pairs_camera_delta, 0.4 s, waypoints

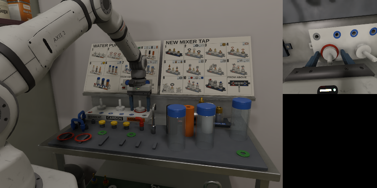R -6 72 920, 4 97 25, -97 -3 26, 72. Camera 343, -4 -97 -25

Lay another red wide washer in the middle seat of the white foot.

position x=-18 y=-23 z=-25 rotation rx=+0.6 ry=+0.6 rz=+0.0 grip=+1
